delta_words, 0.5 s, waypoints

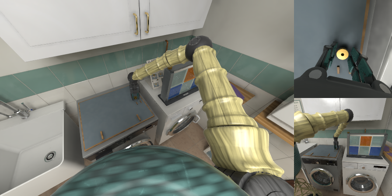R -113 707 644, 0 100 0, 98 0 21, 42. Base. Head -8 48. Camera 1589, 0 75 67, 100 0 0

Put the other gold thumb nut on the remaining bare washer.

R left 1 up 1 close 22 E500500
